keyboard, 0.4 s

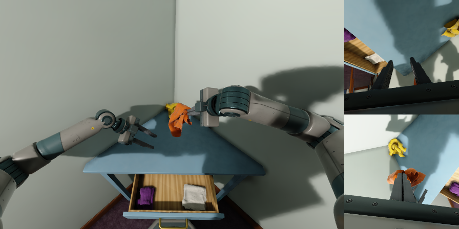R 81 473 426, -33 77 54, -1 57 -82, 2. L -100 659 394, 68 73 2, 19 -21 96, 50. Base. Head 0 49. Camera 1597, 0 75 66, 100 0 0

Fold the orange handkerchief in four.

R> x2
